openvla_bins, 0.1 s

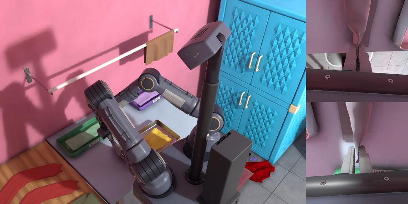R -226 205 1691, 11 67 73, -71 57 -41, 7. L -93 298 1585, 10 67 73, 71 -56 42, 3. Base. Camera 1351, 2 -76 -65

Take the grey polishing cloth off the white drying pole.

124 135 128 131 130 126 13 124 135 128 131 130 126 13 128 128 128
